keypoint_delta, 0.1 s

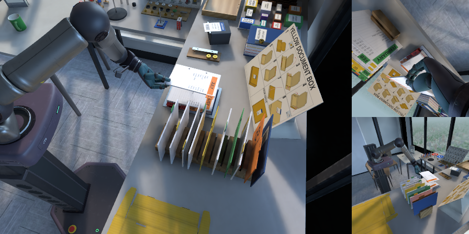R -47 740 652, 96 -13 -23, 9 98 -19, 0, tips 14 39 124, 20 53 124, 5 53 123, -10 41 58, -21 38 54. Base. Camera 882, -1 84 54, 100 2 0

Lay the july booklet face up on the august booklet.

R500506500500498499500498499t506536480i499482491m500485492r500500500l501500500 B500500500
